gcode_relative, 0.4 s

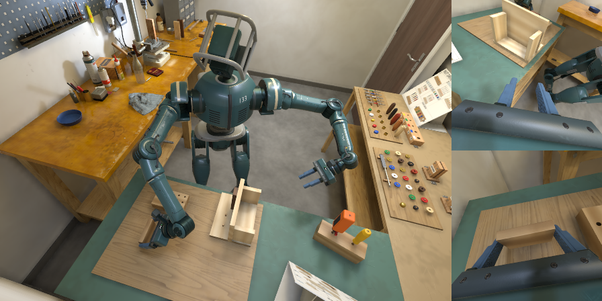R 519 -381 74, -27 -73 -63, -94 35 0, 99. L 415 310 159, 3 -82 -57, -100 -3 0, 40. Base. Camera 916 -174 978, -66 15 -74, 16 99 5

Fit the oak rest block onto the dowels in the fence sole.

T1 G91 G1 X-6.7 Y64.7 Z14.5 A19.3 B-7.3 C-1.9 S89.6
